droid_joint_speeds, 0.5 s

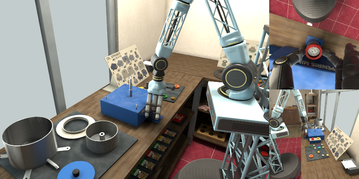R joints 25 24 20 142 -25 17 -66, 452 -40 90, 0 2 -100, 11 99 2, 51, tips 0 -39 176, 30 108 170, 0 35 178, -30 96 176. Torso joints 476. Base. Camera 376 1023 755, 17 -87 -46, -98 -20 1

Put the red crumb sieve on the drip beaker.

[-0.03, 0.02, -0.03, 0.00, -0.02, -0.03, 0.02, 0.77, 0.000, 0.000, 0.000, 0.000, 0.000, 0.000, 0.000, 0.000, 0.000, 0.000, 0.000, 0.000, 0.000, 0.000, 0.000, 0.000]
